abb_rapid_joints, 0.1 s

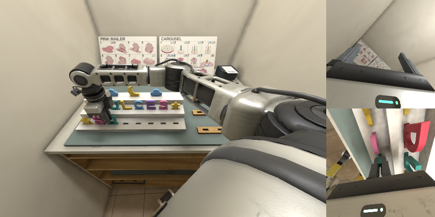R joints 79 17 -81 77 79 -94 7, 501 -53 67, 0 0 -100, 79 -61 0, 8. L joints 142 22 -62 56 89 -73 53, 458 84 763, 83 -54 -14, -38 -74 56, 110. Torso joints 378. Base. Head -38 44. Camera 105 -51 435, 57 -44 -69, -62 -79 0
T_ROB_R: MoveAbsJ [79.4,16.9,-80.8,77.2,78.7,-93.5,6.9], vmax, fine, tool0;
T_ROB_R: g_MoveTo 8.3;
T_ROB_L: MoveAbsJ [141.6,21.7,-62.1,55.9,88.7,-73.2,52.6], vmax, fine, tool0;
T_ROB_L: g_MoveTo 110.0;
Set_torso [378.3];
Set_base [0.0,0.0,0.0];
Set_head [-38.0,44.0];

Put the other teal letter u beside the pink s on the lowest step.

T_ROB_R: g_MoveTo 28.3;
